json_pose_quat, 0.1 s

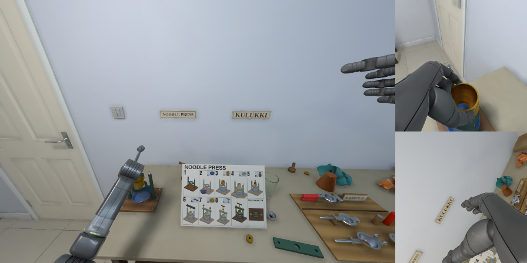R 354 -299 694, 87 45 -21, 43 -89 -15, 96, tips 15 -12 123, 21 106 124, 4 106 125, -13 107 122, -28 104 102. L 635 343 198, 57 -12 -81, -19 -98 1, 33, tips 15 -13 125, 15 -79 125, 6 -45 63, -10 -43 56, -22 -42 51. Base. Camera 85 1 695, 91 2 -40, 2 -100 0
{"right": {"position": [0.354, -0.299, 0.694], "rotation": [0.196, -0.769, -0.125, -0.596], "gripper": 0.096, "thumb": [0.015, -0.012, 0.123], "index": [0.021, 0.106, 0.124], "middle": [0.004, 0.106, 0.125], "ring": [-0.013, 0.107, 0.122], "little": [-0.028, 0.104, 0.102]}, "left": {"position": [0.635, 0.343, 0.198], "rotation": [0.032, 0.947, -0.090, 0.306], "gripper": 0.033, "thumb": [0.015, -0.013, 0.125], "index": [0.015, -0.079, 0.125], "middle": [0.006, -0.045, 0.063], "ring": [-0.010, -0.043, 0.056], "little": [-0.022, -0.042, 0.051]}, "base": [0.000, 0.000, 0.000]}

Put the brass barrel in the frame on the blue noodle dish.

{"left": {"position": [0.635, 0.344, 0.179], "gripper": 0.018, "thumb": [0.017, -0.031, 0.122], "index": [0.017, -0.060, 0.123], "middle": [0.006, -0.045, 0.062], "little": [-0.021, -0.041, 0.052]}}
